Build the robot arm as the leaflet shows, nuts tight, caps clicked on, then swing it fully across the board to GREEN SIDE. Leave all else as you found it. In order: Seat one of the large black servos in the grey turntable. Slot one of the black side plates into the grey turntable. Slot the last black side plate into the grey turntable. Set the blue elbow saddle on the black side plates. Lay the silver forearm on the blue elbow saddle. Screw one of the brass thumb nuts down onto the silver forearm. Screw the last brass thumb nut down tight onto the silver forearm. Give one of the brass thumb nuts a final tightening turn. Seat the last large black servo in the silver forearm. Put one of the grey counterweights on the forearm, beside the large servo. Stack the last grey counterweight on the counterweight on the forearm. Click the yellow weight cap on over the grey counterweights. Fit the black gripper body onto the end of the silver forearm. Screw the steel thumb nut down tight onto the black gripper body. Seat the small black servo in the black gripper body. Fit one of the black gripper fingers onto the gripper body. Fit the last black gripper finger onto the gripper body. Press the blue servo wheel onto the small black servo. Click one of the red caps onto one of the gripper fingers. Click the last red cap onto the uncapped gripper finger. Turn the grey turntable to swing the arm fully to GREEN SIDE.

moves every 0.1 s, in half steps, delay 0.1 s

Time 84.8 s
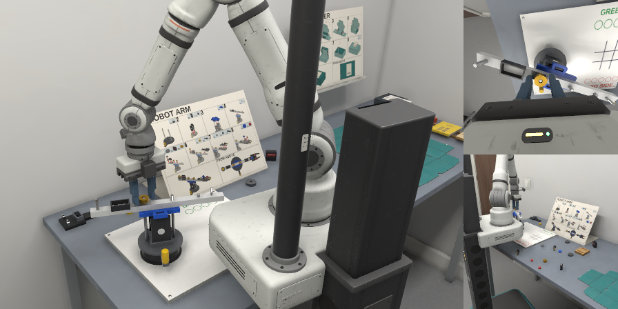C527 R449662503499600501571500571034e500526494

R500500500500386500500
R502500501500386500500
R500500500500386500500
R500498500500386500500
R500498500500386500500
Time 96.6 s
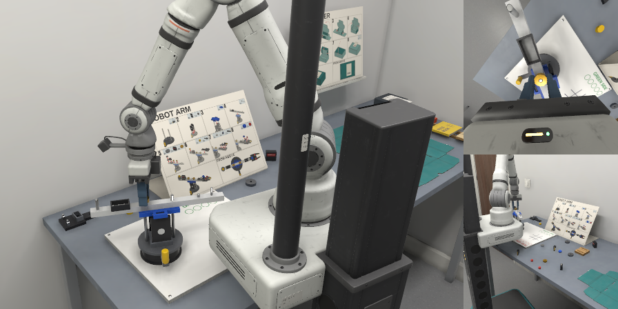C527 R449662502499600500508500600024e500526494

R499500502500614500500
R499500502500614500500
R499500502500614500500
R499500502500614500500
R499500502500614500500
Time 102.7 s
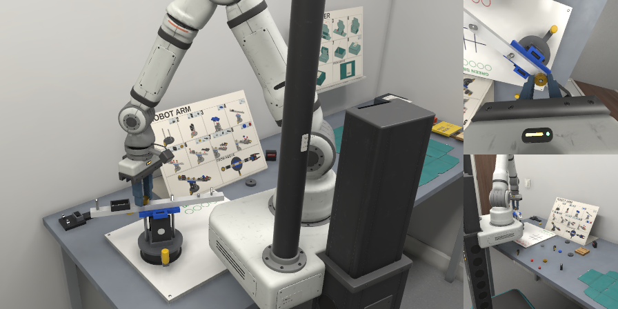C527 R449663502500600500443500418026e500526494

R500500500500614500500
R500500500500614500500
R500500500500614500500
R500500500500614500500
R500500500500614500500
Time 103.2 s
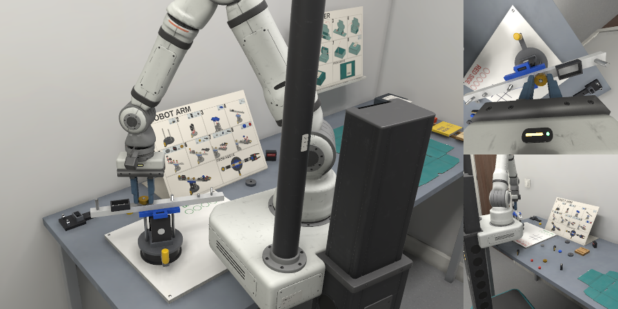C527 R449663502499600500400499508026e500526494

R500500500500614500500
R500500500501614498500
R500500500501614498500
R500500500500614500500
R500500500500614500500
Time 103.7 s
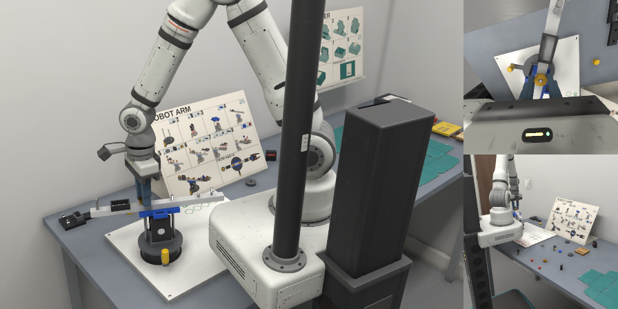C527 R449663502499600500457500590026e500526494

R499500502500614500500
R499500502500614500500
R499500502500614500500
R499500502500614500500
R499500502500614500500
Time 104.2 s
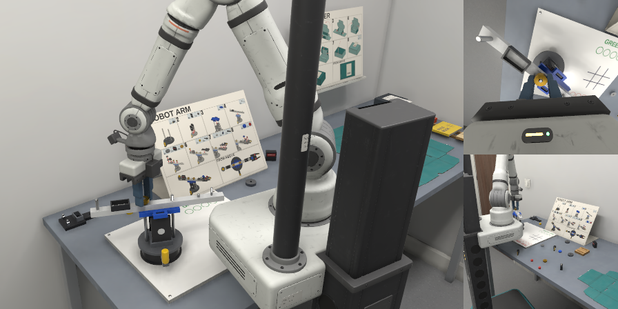C527 R449663502499600500557500582026e500526494

R499500502500614500500
R499500502500614500500
R499500502500614500500
R499500502500614500500
R501500503501614498500
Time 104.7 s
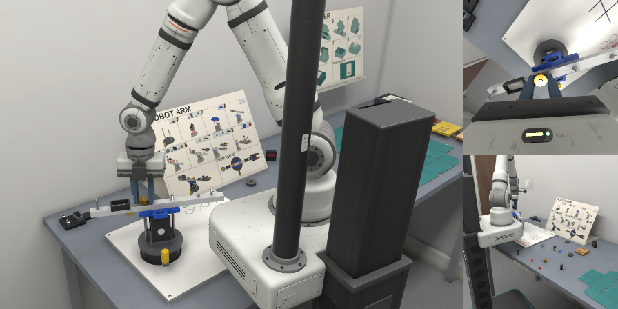C527 R449663502499600500600501492026e500526494

R501500503501614498500
R501500503500614500500
R501500503500614500500
R501500503500614500500
R502500501500606500500
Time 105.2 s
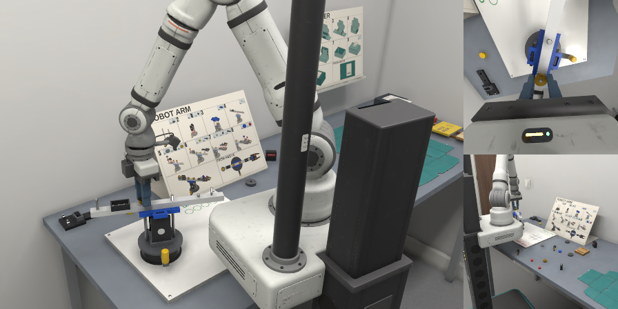C527 R449663502499600500543501410026e500526494

R502500501500568500500
hold
hold
hold
R502500501500500500514
hold
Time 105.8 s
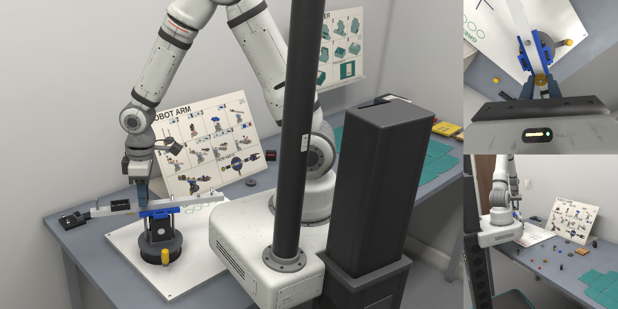C527 R449663502499600500504500400026e500526494

hold
hold
hold
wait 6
R500498500
R500486500
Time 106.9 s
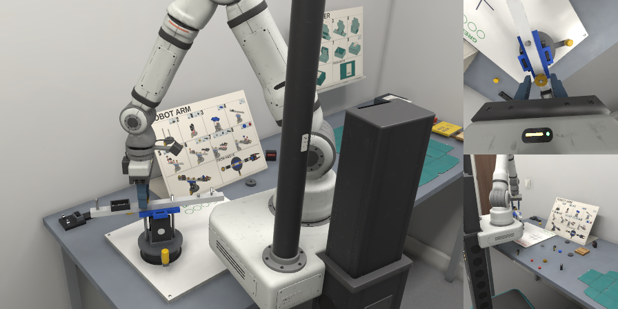C527 R449663503499600500504500400040e500526494

R500470500
R508450507500498500500
R523432521498496499500
R544444543498492499500
R568482565501490498500
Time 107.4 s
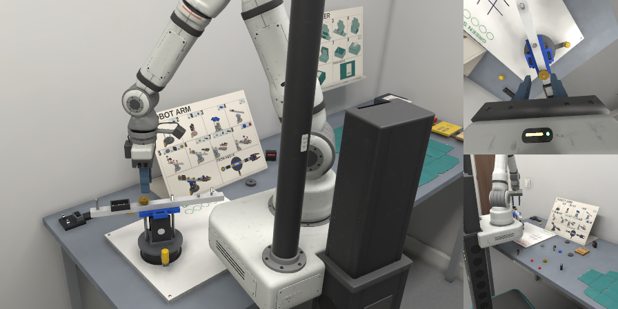C527 R452651506499600500506500400040e509522493

R582516577501488498500
R584528581500486500500
R586530582500484500500
R587530580503482499500
R585530579503482499500
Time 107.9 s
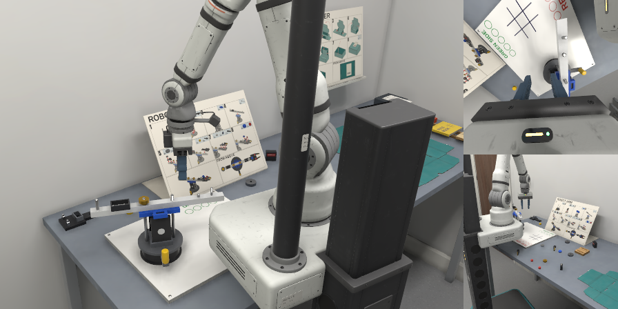C527 R474655526499600499518500402040e519519500

R588530579501482498500
R591532578501480498500
R591532574502480501500
R595532567502480501500
R600532563501480498500
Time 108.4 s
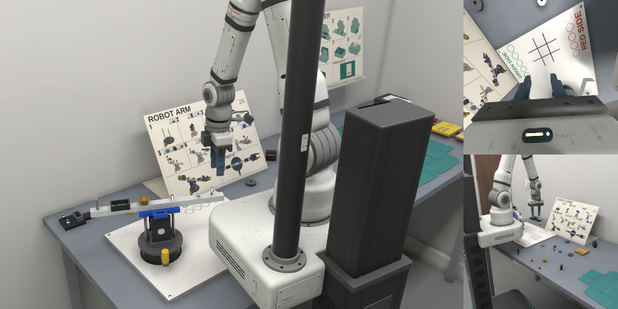C527 R498663546499600500535500406040e523521513

R603532558501478498500
R606532550501478498500
R609532540503480499500
R613532533503480499500
R614534524501480498500
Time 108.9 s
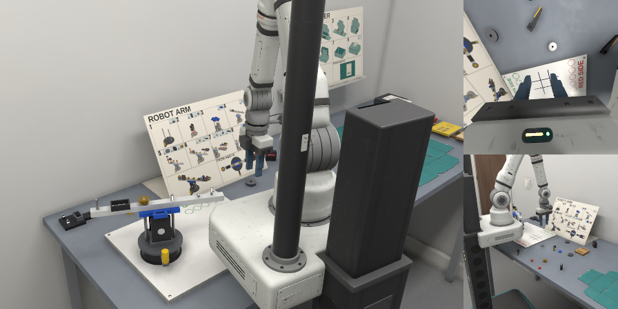C527 R526672559499600500552501415040e533524529

R617532515501480498500
R617530503501480498500
R619530492501482498500
R618530487499482497500
R617530484499484497500
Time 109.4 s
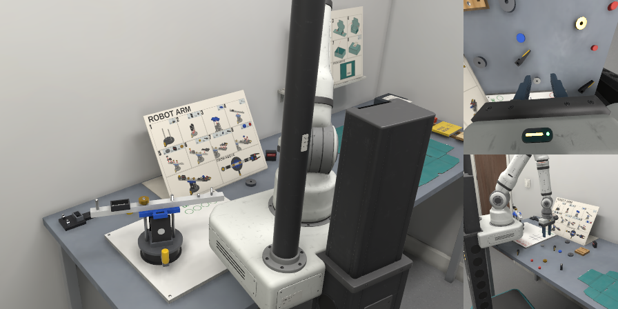C527 R557680560499600500566501425040e552530540

R617530484501484498500
R617530484501486498500
R604538486501488498500
R582554489500490500500
R552558494500494500500
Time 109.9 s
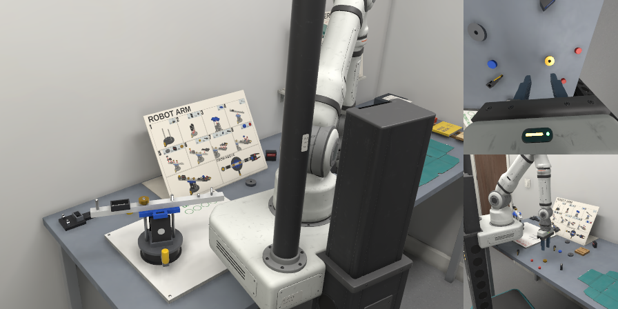C527 R586689556500600500575500434040e577537543

R526550499
R506532501
hold
hold
R500500500500498500500
